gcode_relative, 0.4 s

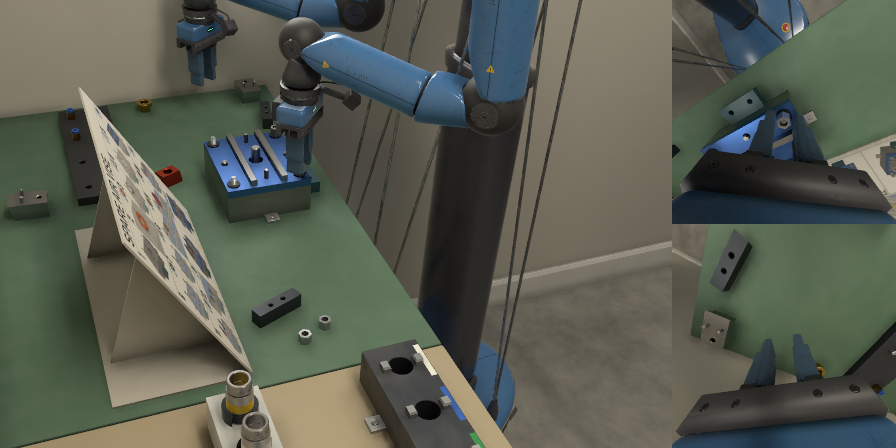R 293 -400 952, 0 0 -100, 87 50 0, 27. L 263 -11 952, 0 0 -100, 75 66 0, 27. Base. Camera 829 1117 1711, -41 -71 -58, -88 47 4

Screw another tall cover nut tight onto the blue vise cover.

T2 G91 G1 X-0.2 Y0.3 Z-0.7 A-0.1 B0.4 C49.8 S27.2
